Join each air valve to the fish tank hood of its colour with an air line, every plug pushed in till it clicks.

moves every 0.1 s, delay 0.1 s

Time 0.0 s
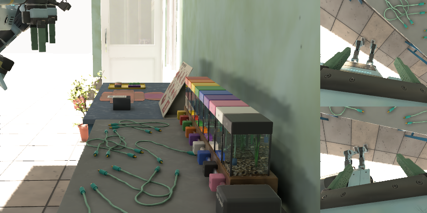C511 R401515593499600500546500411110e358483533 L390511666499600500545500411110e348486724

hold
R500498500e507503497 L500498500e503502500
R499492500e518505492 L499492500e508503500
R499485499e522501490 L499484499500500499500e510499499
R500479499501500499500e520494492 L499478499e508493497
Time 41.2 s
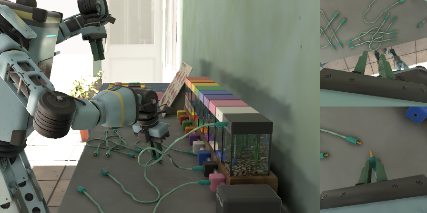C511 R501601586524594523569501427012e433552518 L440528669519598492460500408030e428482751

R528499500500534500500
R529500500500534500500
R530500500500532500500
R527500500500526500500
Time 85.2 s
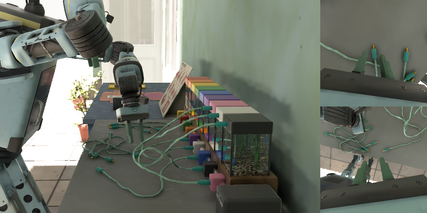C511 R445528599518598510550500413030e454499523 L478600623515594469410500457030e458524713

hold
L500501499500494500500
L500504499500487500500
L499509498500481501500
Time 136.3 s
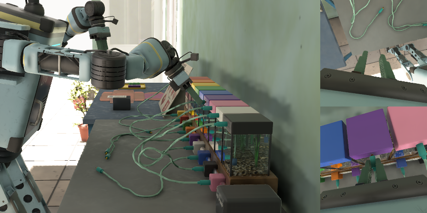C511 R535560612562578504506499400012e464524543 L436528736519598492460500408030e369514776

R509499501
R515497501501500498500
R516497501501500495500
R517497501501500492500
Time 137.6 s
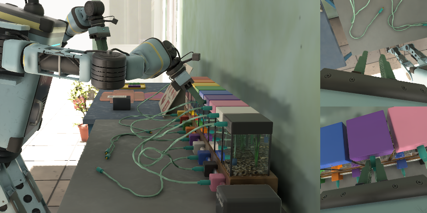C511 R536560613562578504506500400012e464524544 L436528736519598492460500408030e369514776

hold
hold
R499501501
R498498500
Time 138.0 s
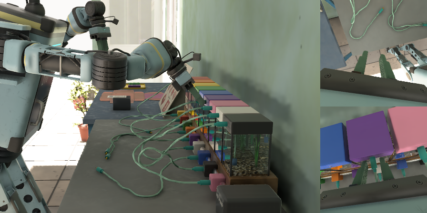C511 R536560613562579504506500400030e464525543 L437528736519598492460500408030e370514776

R493489500e499491496
R486478498500498501500
R474471494500489502500
R463472488500480503500
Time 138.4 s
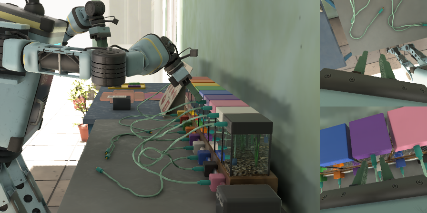C511 R532553612561579506510500401030e463520538 L437528736519598492460500408030e369514776

R453479483499475504500
R446489480498472504500
R442495478498471504500e470497451
R441498478498471504500e466496454
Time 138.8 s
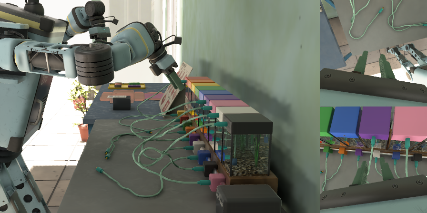C511 R510546604551582526547499412030e452518518 L437528736519598492460500408030e369514776

R441500478498472504500e465498459
R441501477497471504500e463498463
R440508477496470504500e462501467
R442511478496469503500e462500471
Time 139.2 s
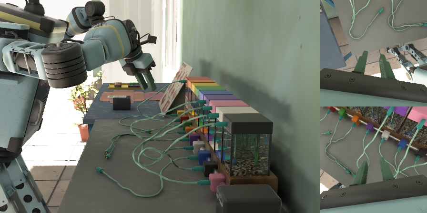C511 R484546594531586541580499440030e435518501 L437528736519598492460500408030e369514776

R447521480495467503500
R453530482495467502500
R461540485495467501500
R469549488495468501500
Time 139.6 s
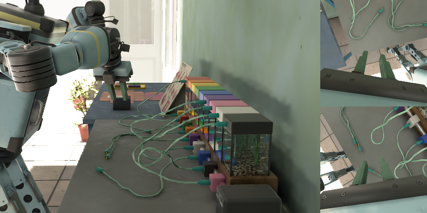C511 R462557586508589544599499484030e422520493 L437528736519598492460500408030e369514776

R479555492495469501500
R486559494495471500500
R490561496495473499500e509519507
R491558496496475498500
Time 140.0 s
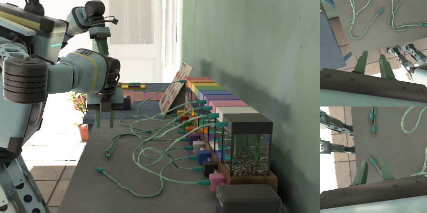C511 R453581583488592537595500530030e424529495 L437528736519598492460500408030e369514776

R494546497497481498500
R496533498498487499500
R498517499
hold
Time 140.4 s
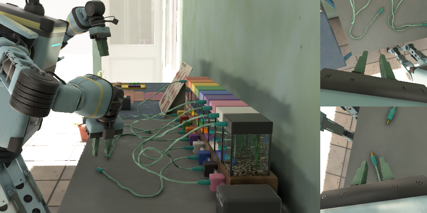C511 R450599582481594530584500554030e426535498 L437528736519598492460500408030e369514776

R500500500
hold
R500501500500499500500
R499509500500497500500
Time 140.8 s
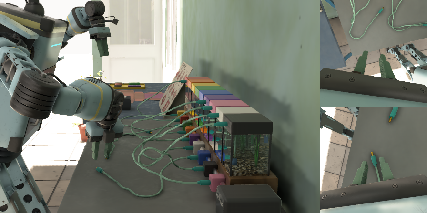C511 R450600582481594530584500554030e426535498 L437528736519598492460500408030e369514776

R499517500499496500500
R500520499499497500500
R500519499500498500500
R500517500
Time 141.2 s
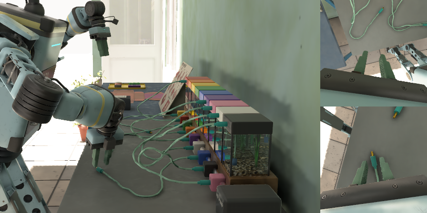C511 R450608581479594528582501558030e427538499 L437528736519598492460500408030e369514776

R499514500
R500508500
hold
hold
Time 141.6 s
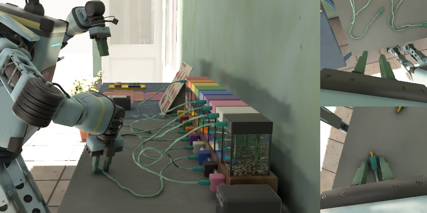C511 R450612581479594528581501558030e427540500 L436528736519598492460500408030e369514776

hold
R500500500500500500470
hold
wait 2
R500500500
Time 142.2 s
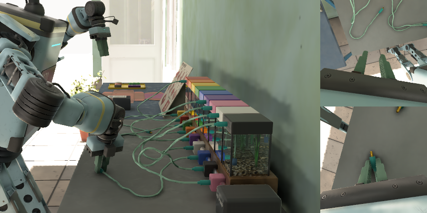C511 R450612581479594528581500558012e427540500 L437528736519598492460500408030e369514776

hold
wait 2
R501488502500502500500
R504473506500505500500
R509461515500513499500e508487501
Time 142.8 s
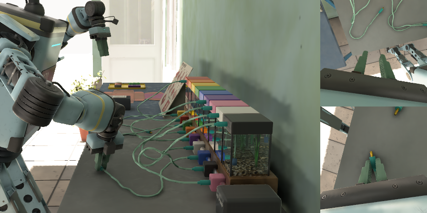C511 R451606583481594529583500555012e427538499 L437528736519598492460500408030e369514776

R512454525500520500500e514487505
R515451530500524500500e519490510
R517450533501526500500e524491515
R518451535501528501500e528490520
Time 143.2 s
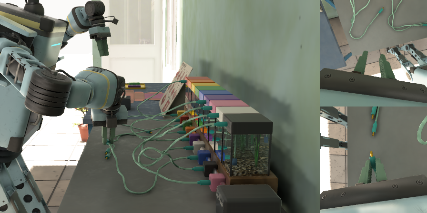C511 R457585595492594533597500523012e435533504 L437528736519598492460500408030e369514776

R519452535501529501500
R522454536500530500500
R524457536500531500500
R529460536501532500500
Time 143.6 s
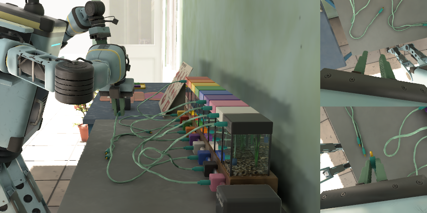C511 R467565610508594533598500478012e450527517 L437528736519598492460500408030e369514776

R532466535501533501500
R537474533500533500500e527481544
R542482532500533500500e523482545
R548492530500533500500
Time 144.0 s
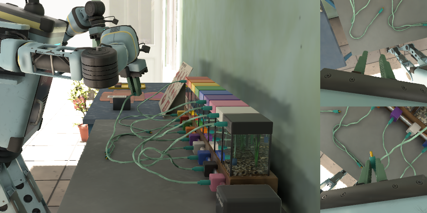C511 R483553625522594526575500434012e462519536 L437528736519598492460500408030e369514776

R552501527500532500500
R555508523500531499500
R555513521500530499500
R553514519500527499500
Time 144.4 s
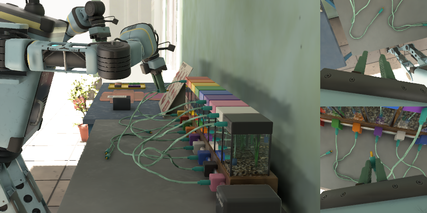C511 R507555636531594512536500407012e468518557 L437528736519598492460500408030e370514776

R551513517500524499500e502497545
R543510511500518499500e500496538
R533507506500512499500e498498529
R519505502501506500500
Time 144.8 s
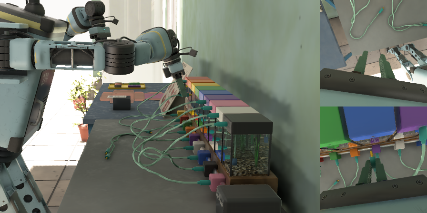C511 R525559642534594502508499400012e468517575 L437528736519598492460500408030e369514776

hold
hold
hold
hold
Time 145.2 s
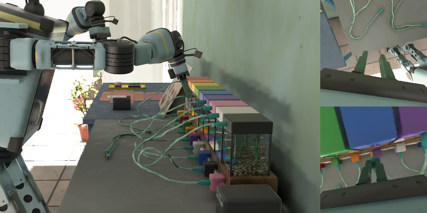C511 R527559642534594503507500400012e468517576 L437528736519598492460500408030e369514776

hold
R504501496499500500500
R507501493
R507500495
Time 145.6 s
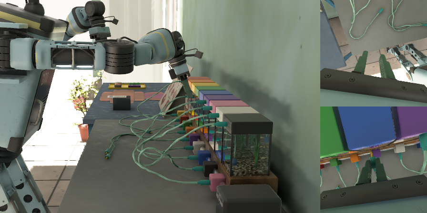C511 R529560641534594502507499400012e468517575 L437528736519598492460500408030e369514776

R507500498
R506500500
R506500500
R507499501500500499500
